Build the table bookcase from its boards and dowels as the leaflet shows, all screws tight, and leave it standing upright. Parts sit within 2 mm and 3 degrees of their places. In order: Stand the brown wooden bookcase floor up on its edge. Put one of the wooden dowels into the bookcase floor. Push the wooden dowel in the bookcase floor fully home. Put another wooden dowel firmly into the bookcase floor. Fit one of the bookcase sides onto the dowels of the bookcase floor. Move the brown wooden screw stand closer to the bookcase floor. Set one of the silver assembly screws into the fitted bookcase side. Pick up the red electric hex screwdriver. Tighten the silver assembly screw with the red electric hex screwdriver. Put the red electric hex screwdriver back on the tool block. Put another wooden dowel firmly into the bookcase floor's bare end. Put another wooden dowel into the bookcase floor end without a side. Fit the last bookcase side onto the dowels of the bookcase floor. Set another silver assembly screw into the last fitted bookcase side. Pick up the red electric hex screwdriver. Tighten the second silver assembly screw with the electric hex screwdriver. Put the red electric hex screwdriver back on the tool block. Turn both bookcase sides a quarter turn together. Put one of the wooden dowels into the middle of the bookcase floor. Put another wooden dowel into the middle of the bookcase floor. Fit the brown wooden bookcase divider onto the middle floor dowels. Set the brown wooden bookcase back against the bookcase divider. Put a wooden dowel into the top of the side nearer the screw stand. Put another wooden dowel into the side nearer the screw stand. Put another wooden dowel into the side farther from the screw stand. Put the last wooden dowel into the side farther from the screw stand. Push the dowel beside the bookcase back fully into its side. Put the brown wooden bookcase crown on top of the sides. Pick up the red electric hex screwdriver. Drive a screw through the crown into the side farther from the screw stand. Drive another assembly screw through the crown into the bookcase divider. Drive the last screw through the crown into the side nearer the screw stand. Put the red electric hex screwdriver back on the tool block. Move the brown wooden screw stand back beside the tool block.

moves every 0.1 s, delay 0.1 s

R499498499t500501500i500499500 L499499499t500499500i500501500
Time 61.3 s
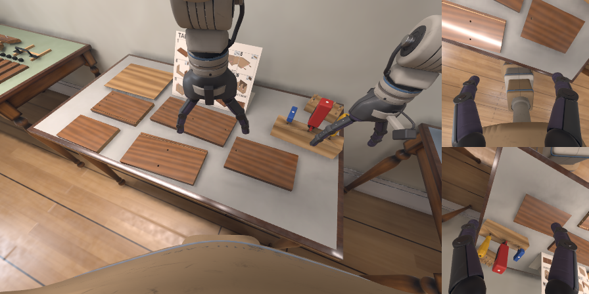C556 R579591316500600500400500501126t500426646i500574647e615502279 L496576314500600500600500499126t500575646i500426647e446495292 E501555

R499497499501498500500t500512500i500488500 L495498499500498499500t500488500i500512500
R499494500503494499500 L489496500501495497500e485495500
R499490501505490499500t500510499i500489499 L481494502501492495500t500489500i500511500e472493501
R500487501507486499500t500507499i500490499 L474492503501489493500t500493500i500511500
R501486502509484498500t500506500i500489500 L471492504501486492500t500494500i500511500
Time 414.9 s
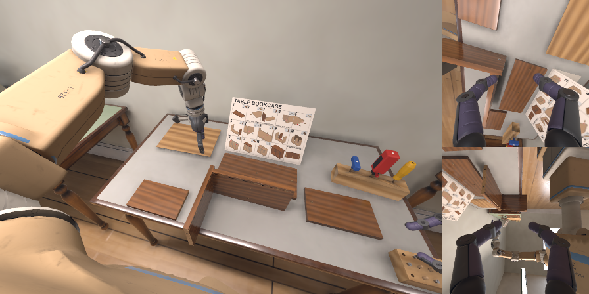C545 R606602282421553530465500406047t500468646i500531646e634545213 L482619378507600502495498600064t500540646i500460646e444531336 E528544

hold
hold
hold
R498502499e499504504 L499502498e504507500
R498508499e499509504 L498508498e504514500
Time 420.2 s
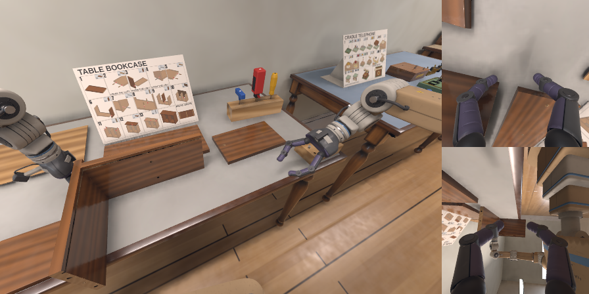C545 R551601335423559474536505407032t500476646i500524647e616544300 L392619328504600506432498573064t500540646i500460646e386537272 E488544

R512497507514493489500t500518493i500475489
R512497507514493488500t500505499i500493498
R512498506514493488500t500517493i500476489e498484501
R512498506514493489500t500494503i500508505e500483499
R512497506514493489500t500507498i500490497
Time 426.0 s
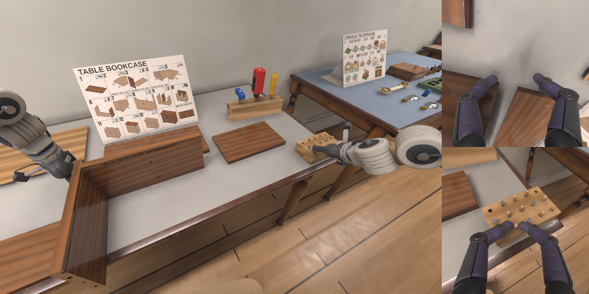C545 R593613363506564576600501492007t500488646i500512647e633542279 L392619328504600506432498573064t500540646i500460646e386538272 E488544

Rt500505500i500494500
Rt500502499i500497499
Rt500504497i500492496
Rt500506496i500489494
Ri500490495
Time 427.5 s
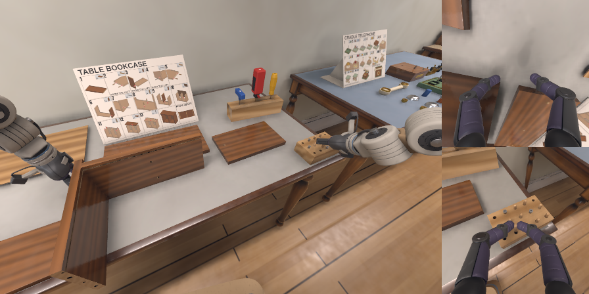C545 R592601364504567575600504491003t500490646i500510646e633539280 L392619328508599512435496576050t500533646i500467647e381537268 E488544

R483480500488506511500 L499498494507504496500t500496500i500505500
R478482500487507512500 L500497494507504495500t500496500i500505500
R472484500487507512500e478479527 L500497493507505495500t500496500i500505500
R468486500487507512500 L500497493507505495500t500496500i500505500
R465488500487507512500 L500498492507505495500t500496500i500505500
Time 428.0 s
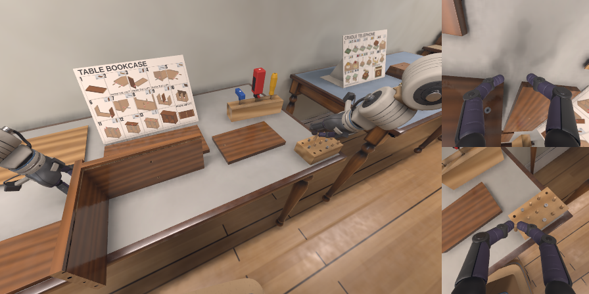C545 R579594364496581558595522477003t500490646i500510646e624530291 L393618326517596523441491580037t500527646i500474647e372539257 E488544

R462490500487507513500 L500499492507505495500t500496500i500505500
R458492500487506513500 L500498492508505495500t500496500i500505500
R457495500488506513500 L501498492508505495500t500496500i500505500
R456498499488506513500 L501498492507505495500t500496500i500505500
R454500499487506513500 L501498492507505495500t500496500i500505500
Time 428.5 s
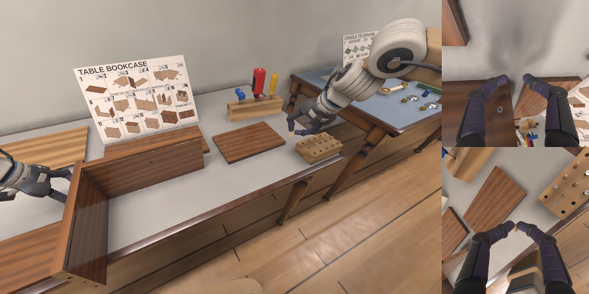C545 R557591363481590539584535459003t500490646i500510646e611525302 L393618322528590533448485584023t500521646i500481647e366542246 E488544

R455503500488506513500e471499518 L501499492507505495500t500496500i500505500
R454506500488506513500 L501499492508505495500t500496500i500505500
R455508500488506514500 L501498492508505495500t500496500i500505500
R457511500488507514500 L501498493507505495500t500496500i500505500
R459514500488507513500 L501499493507505495500t500496500i500505500
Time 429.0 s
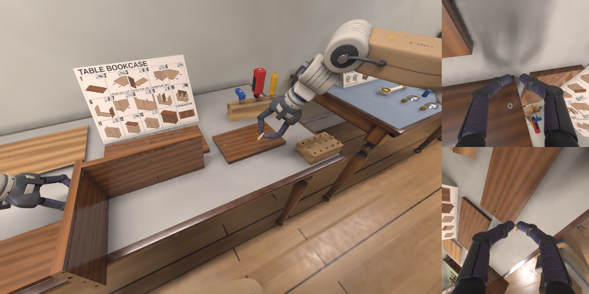C545 R532595363463591521569542440003t500490646i500510646e597528311 L394617319539582542454478586010t500514646i500488647e362545236 E488544

R460517500488506513500 L501499493508505495500t500496500i500505500
R463520499488506514500 L501499493508505495500t500496500i500505500
R467523499488506514500 L501499495507505495500t500496501i500505500
R471527500488507514500 L501499495507505495500t500496501i500504500
R476529500489507513500 L501499496507505495500t500495500
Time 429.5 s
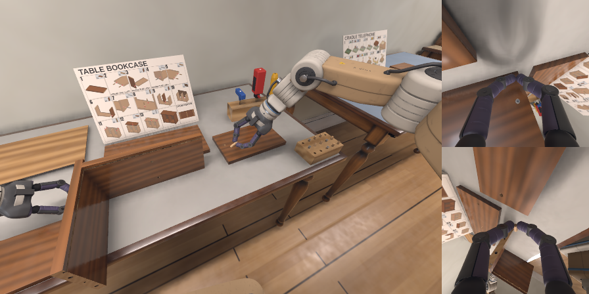C545 R512607363444582505551539423003t500490646i500510646e585540316 L394618316550572548460470587000t500509647i500494647e361547229 E488544

R483529499490506512500 L504498498506504496500t500495498i500508497
R487528499491505511500 L508499500505503497500t500490495i500516492
R488521498493504508500 L511499503t500496498i500507497
R486513495496503505500 L513498504
R487506493 L511498503t500497498
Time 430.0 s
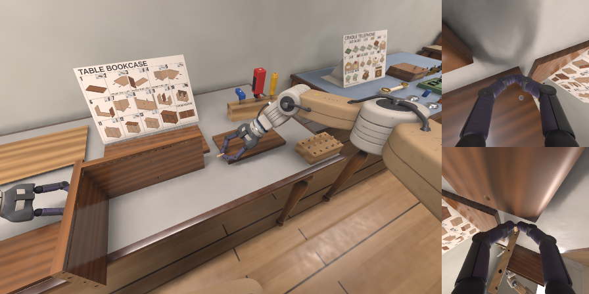C545 R502620362431573498538534414003t500490646i500510646e579552316 L398617317555567550462466586000t500507646i500495647e361548228 E488544

R489501494 L509498502t500497498
R494498496 Li500505497
L503498500
Lt500497499i500505498
R501499498500500501500 Li500505498
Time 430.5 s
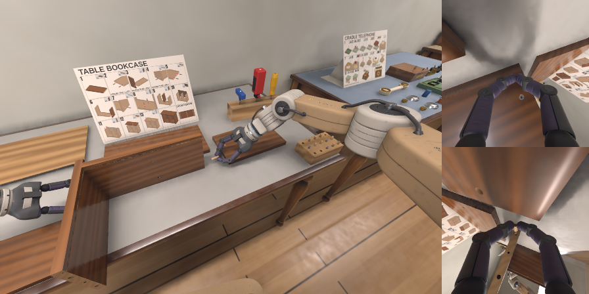C545 R499620361431572499537534414003t500490646i500510646e578553316 L400617318555566550462466586000t500508646i500495646e361549229 E488544

R501499498
Rt500507497i500491497
hold
hold
Lt500498498
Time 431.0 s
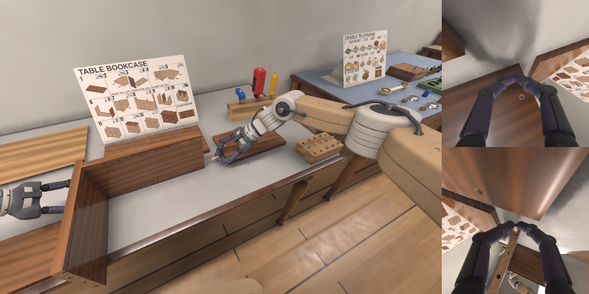C545 R499620361430572499537534414003t500490646i500510647e578554316 L400617318555566550462466586000t500508646i500495647e361549229 E488544

Li500504498
R503499499
hold
hold
hold
R499498497 L506499501
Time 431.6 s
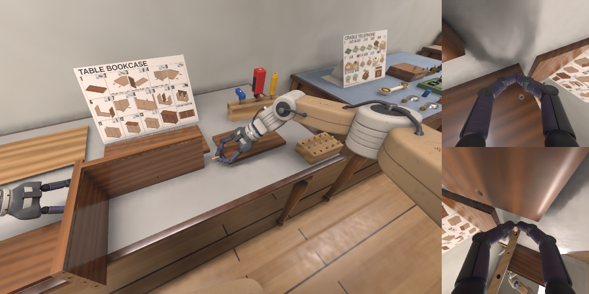C545 R499621361430572499537534414003t500490646i500510647e578554316 L400617318555566550462466586000t500508645i500495646e361549229 E488544

R497498495 L510498502
R497499495 L510498502
R498499497 L506498501
L504499500
R501498498 Lt500492496i500512494
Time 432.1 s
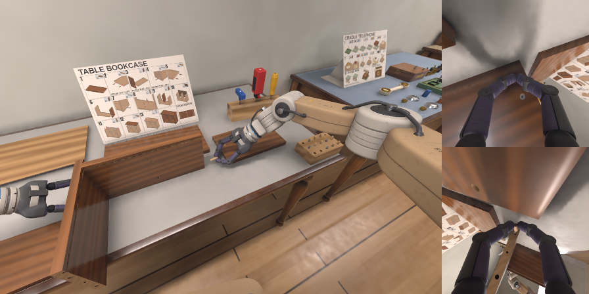C545 R498621360430572499537534414003t500490646i500510647e578554316 L403617319555567550462466586000t500508645i500495646e361549230 E488544

Lt500478488i500531479
Lt500466476i500545459
R501499499 Lt500463472i500548452
hold
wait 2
R498499497500502500500 Lt500464473i500549453
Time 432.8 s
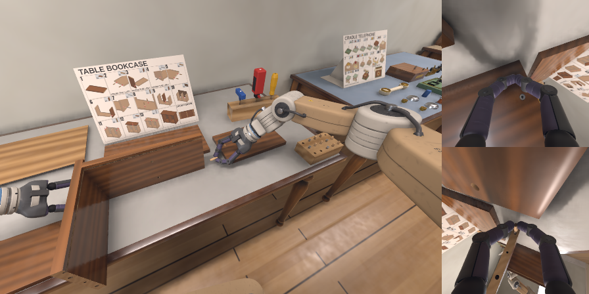C545 R498620360430572499537534414003t500490646i500510647e578554316 L404617319555566550462466586000t500505644i500496645e361549230 E488544

R494499495500503500500
R492499494500504500500
R492499495500504501500 Li500549452
R494499496 Lt500465473
R494499496
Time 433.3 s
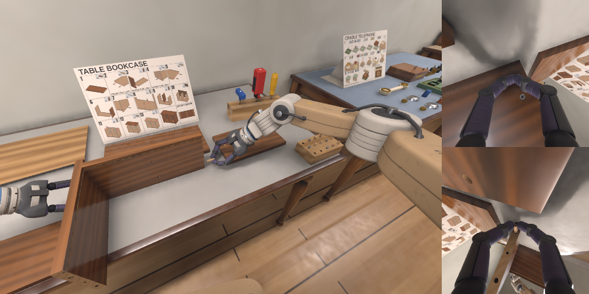C545 R494621358430572503532534412003t500490646i500510647e579556315 L404617319555566550462466586000t500505644i500496645e361549230 E488544

R496499496
R498499497
R500498498
Lt500467475i500547456
Lt500472480i500542465
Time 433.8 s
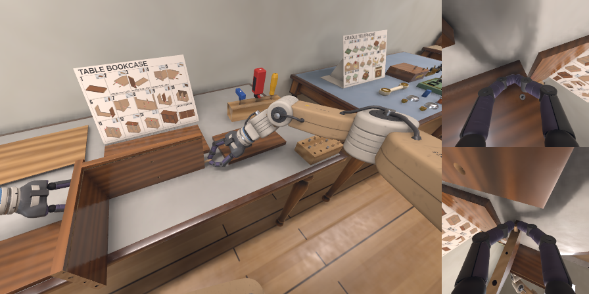C545 R492621357430571503532534412003t500490646i500510647e578556315 L404617319555566550462466586000t500505644i500496645e361549230 E488544

Lt500478485i500535473
R501499499t500509496i500487495 Lt500484489i500528481
R500499499t500515492i500479489 Lt500490494i500519489
R499499498t500519490i500473485 L502498500t500496497i500509495
Ri500472484 Lt500502500i500499500
R500499498 Lt500486492i500521487
R499498498t500516492i500476487 Lt500472481i500538468
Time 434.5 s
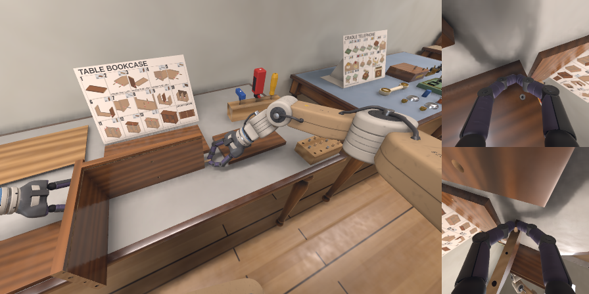C545 R492621357430571503532534412001t500492645i500509646e578557315 L404617319555567550462466586000t500509644i500496645e361549231 E488544

Rt500510496i500484493 Lt500503502i500497502
R498498497t500508497i500487495 Lt500503503i500497503
Rt500510496i500484493 Li500498502
R497499497t500513494i500481491 Lt500500501
R501499499t500515492i500478488 L501498499t500498501
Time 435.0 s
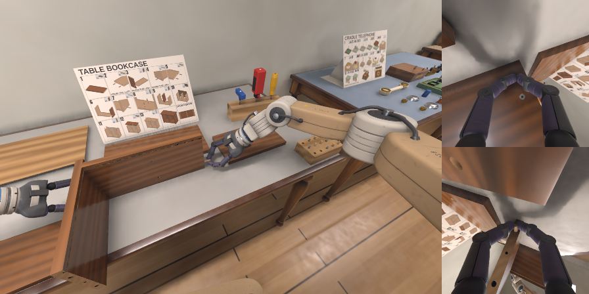C545 R491621357430572503531534412002t500491646i500510647e578557315 L403617319555567550462466586000t500509645i500495646e361549231 E488544

Ri500477488 Lt500497501i500500501
Li500501500
L502499500t500485491i500524486
Lt500470480i500543466
L502499499t500463470i500551450
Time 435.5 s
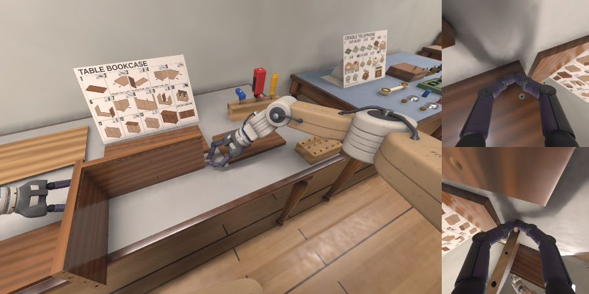C545 R491621357430571503532534412002t500491645i500509646e578557315 L404617319555566550462466586000t500505645i500496646e361549230 E488544

Rt500510496i500485493
Rt500502499i500496499 Lt500465472
Rt500498500i500501500
Rt500497500i500503500
Rt500494500i500506500
Rt500494500i500506500
Rt500496500i500504500
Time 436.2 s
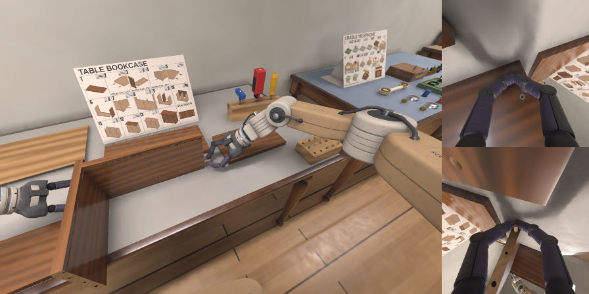C545 R491621357430571503532534412014t500485646i500515647e578557315 L404617319555566550462466586000t500504644i500496646e361549230 E488544

Lt500467473i500549452
R502498499 Lt500472479i500544462
R505498500 Lt500477483i500538470
R508498502500500499500 Lt500483488i500530478
R509498503501500498500 Lt500489492i500522486
R507498503502501496500 Lt500495496i500512493
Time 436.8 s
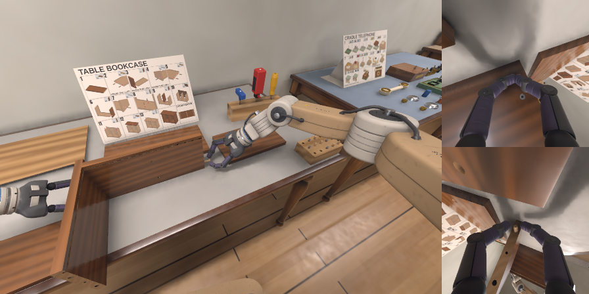C545 R493621358431572503532534412017t500484646i500517647e578556315 L404617319555566550462466586000t500506644i500496645e361549230 E488544

R503497502503502494500 Lt500501500i500502499
R501496501504503493500 Lt500502500i500499500
R500497500505503492500
R500496501506503490500
R500496502507504488500 Lt500490495i500514492
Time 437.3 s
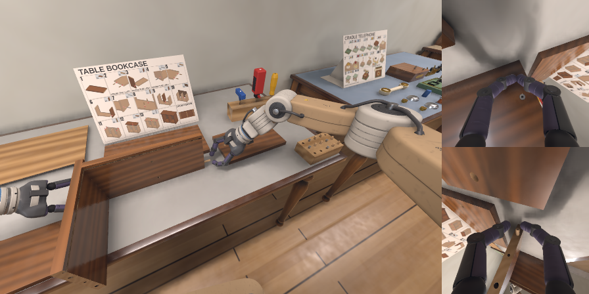C545 R494620360440579511533536413017t500484646i500517647e576552316 L404617319555566550462466586000t500510644i500495645e361549230 E488544

R499496502507504488500 Lt500476485i500533474
R499496502507504488500 Lt500468475i500542457
R500496502507504489500 Lt500474481i500536468
R500496501506503490500 Lt500481487i500529477
R500497501505503491500 Lt500487492i500522485
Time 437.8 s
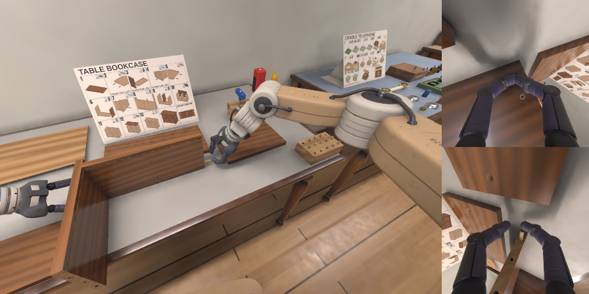C545 R494619362459588525535540415017t500484646i500517647e568546317 L404617319555566550462466586000t500506641i500497643e361549230 E488544

R501498501504503492500 Lt500494496i500514492
R500497501504502494500 Lt500499499i500506498
R499497500503501495500 Lt500505502i500496503
R499498498502501496500
R497499498
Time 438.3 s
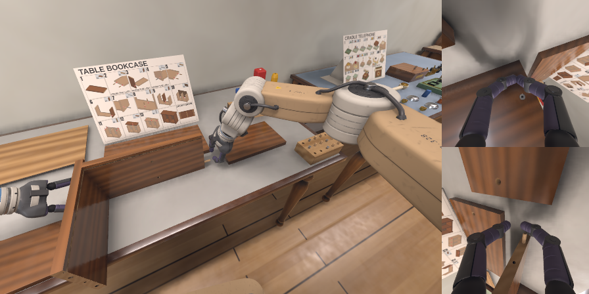C545 R493618363471590532537541417017t500484646i500517647e561544317 L404617319555566550462466586000t500510642i500495645e361549230 E488544

R496499497 Lt500490496i500514492
R498499497 Lt500474485i500535473
Lt500466476i500543457
Lt500474482i500536468
Lt500481488i500530477
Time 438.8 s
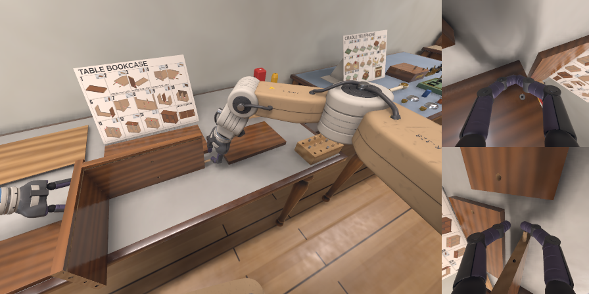C545 R492619362472590533537542417017t500484646i500517647e560544317 L404617319555566550462466586000t500506641i500497643e361549230 E488544

Lt500487492i500523485
Lt500494496i500515491
Lt500500499i500506497
Lt500505502i500497502
hold
Li500497502
Lt500489495i500516491
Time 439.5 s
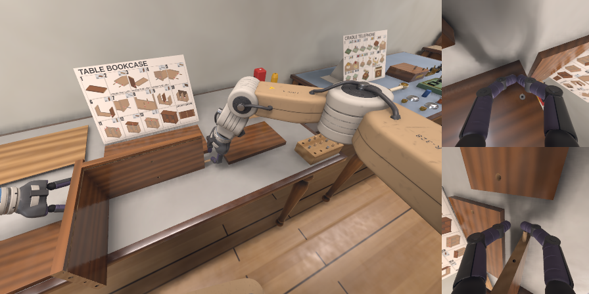C545 R492619362472590533537542417017t500484646i500517647e560544317 L404617319555566550462466586000t500511643i500494645e361549230 E488544

Lt500473484i500536472
Lt500466475i500544455
Lt500471479i500539463
Lt500478485i500533472
Lt500485490i500527480
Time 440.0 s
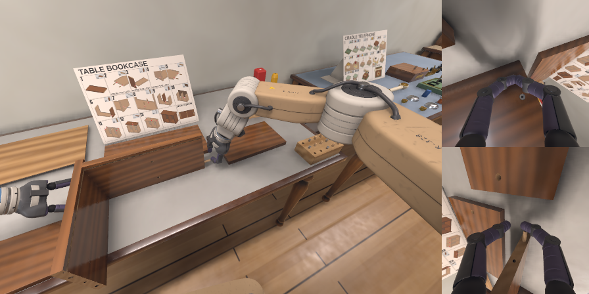C545 R492619362472590533537542417017t500484646i500517647e560544317 L404617319555566550462466586000t500507641i500497643e361549230 E488544

Lt500491494i500519487
Lt500496498i500511494
Lt500501501i500502500
Lt500505503i500496503
Lt500504502i500497502
hold
Lt500488495i500517491
Lt500473484i500536472
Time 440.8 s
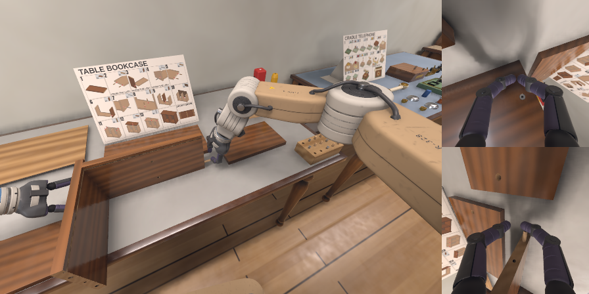C545 R492619362472590533537542417017t500484646i500517647e560544317 L404617319555566550462466586000t500510643i500496645e361549230 E488544

Lt500466474i500544455
Lt500471479i500539463
Lt500478485i500534472
R500498499 Lt500484490i500527480
Lt500490493i500519487
R499499498 L502498500t500496497i500511493
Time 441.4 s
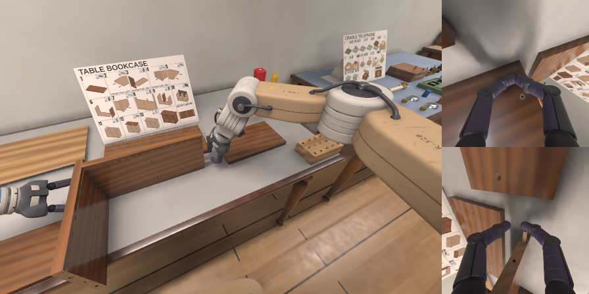C545 R492618362472590533537541417017t500484646i500517647e559544317 L404617319555566550462466586000t500506641i500496644e361549230 E488544

R497499497 L503498500t500502500i500503499
R496499497 L504498501t500505503i500497503
R497498497 L505498501t500504502
R498498497
Lt500491497i500510496
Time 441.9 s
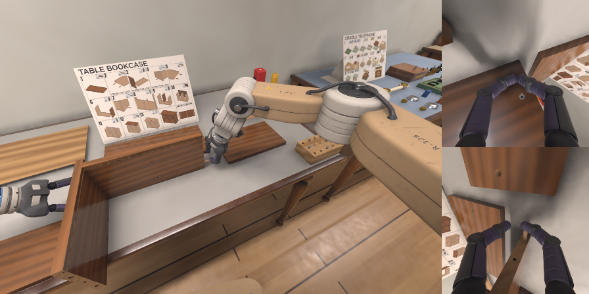C545 R491619362473590533537541417017t500484646i500517647e558544317 L404617319555567550462466586000t500511643i500497644e362549231 E488544

Ri500499500 Lt500476487i500529478
Lt500465476i500543458
Lt500466475i500544456
Lt500467476i500545457
R497498497 Lt500467477
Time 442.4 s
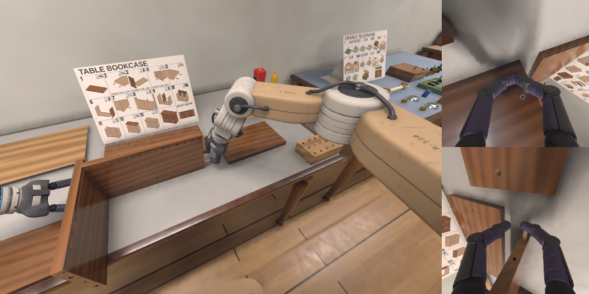C545 R491619362473590533537541417016t500484646i500516647e558544317 L404617319555567550462466586000t500506641i500497643e362549231 E488544

R495498496 L505498501t500467477i500546457
R493498496 L507498502t500467477
R494498496 Lt500466476i500547456
R495498496500500501500
R501499499500500500500 L501499499500500500500
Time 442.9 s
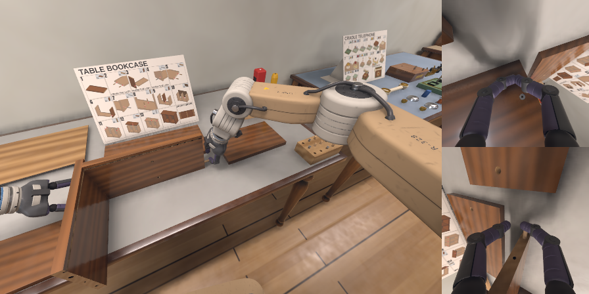C545 R490619361474591533537541417016t500484646i500516647e557544317 L404617320554567550462466586000t500505642i500496644e362549231 E488544

Ri500500499 Li500548455
L502499499t500466476i500549454
Ri500501500
Li500550453
R501498499 L501498499t500468476i500548455
R503498500 L499498498t500473480i500543463
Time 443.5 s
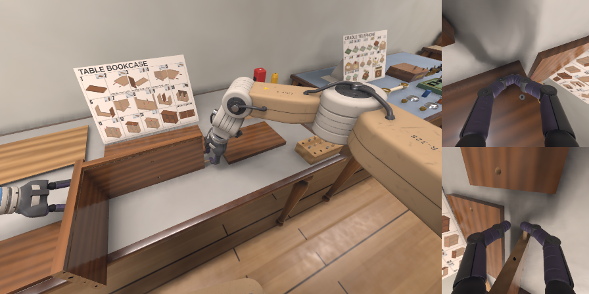C545 R490619361474591533537541417016t500484646i500516646e557544316 L404617319554567550462466586000t500504643i500495646e362549231 E488544

R505498501 L496498497t500479485i500537472
R507498501 L495498496t500484490i500530480
R507499501 L497498497t500490494i500522487
Lt500496497i500512494
R502499499 Lt500503500i500502499
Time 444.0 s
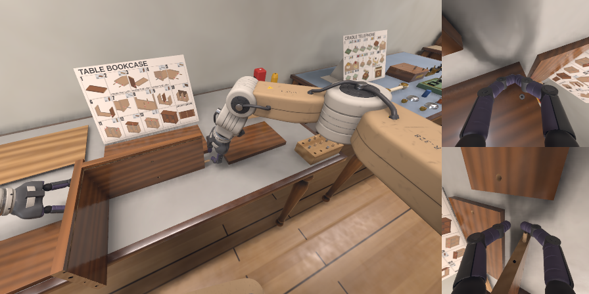C545 R492619362473591533537541417017t500484646i500517646e559544317 L402617318555567550462466586000t500506643i500495646e361549229 E488544

Lt500503500i500500499
Lt500502500i500499500
Li500501500
Lt500489494i500517490
Lt500474484i500536472
Lt500468476i500543458
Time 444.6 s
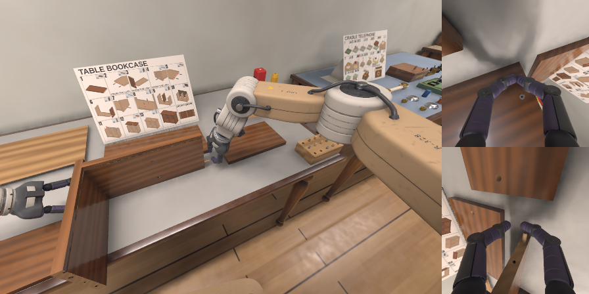C545 R492619362473591533537541417017t500484646i500517646e559544317 L402617318555567550462466586000t500507642i500497644e361549229 E488544

Lt500474482i500536468
Lt500481488i500530477
Lt500488492i500523484
Lt500494496i500514491
Lt500500499i500505497
Lt500505502i500497502
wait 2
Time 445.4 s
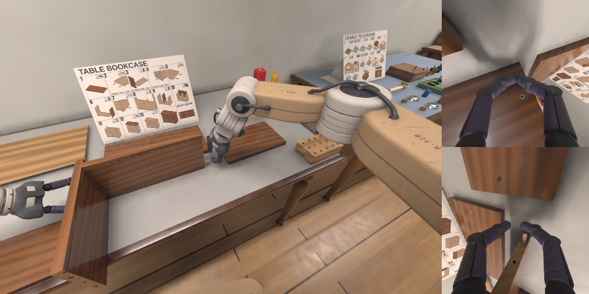C545 R492619362473591533537541417017t500484646i500517646e559544317 L402617318555567550462466586000t500511643i500494645e361549229 E488544

Lt500487494i500518489
Lt500472483i500537470
Lt500466474i500543455
Lt500471479i500539463
Lt500478484i500534471
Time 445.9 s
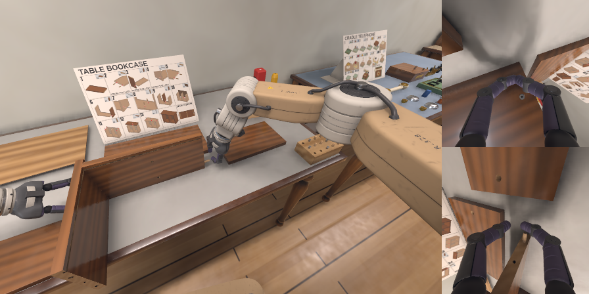C545 R492619362473591533537541417017t500484646i500517646e559544317 L402617318555567550462466586000t500506640i500497643e361549229 E488544

Lt500484489i500527479
Lt500490493i500520487
Lt500495498i500512494
Lt500501501i500503500
Lt500504503i500496503
hold
Lt500502501
Lt500490495i500514492
Lt500475485i500535474
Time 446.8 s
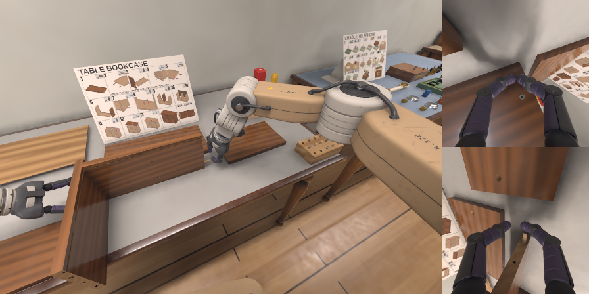C545 R492619362473591533537541417017t500484646i500517646e559544317 L402617318555567550462466586001t500511643i500494646e361549229 E488544

Lt500466474i500545454
Lt500473481i500538465
Lt500480486i500532474
Lt500486491i500526482
Lt500492495i500518489
Lt500498499i500509496
Lt500503502i500500501
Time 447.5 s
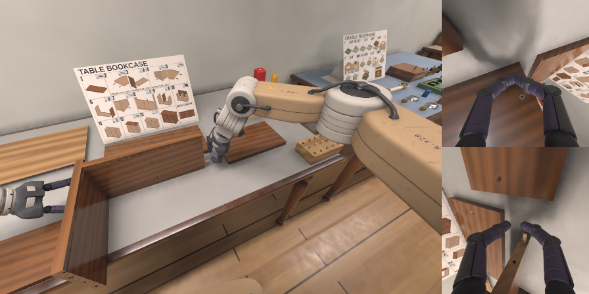C545 R492619362473591533537541417017t500484646i500517646e559544317 L402617318555567550462466586000t500507641i500496644e361549229 E488544

Lt500505502i500497502
hold
Lt500501500i500501500
Lt500482491i500524484
Lt500468480i500541464
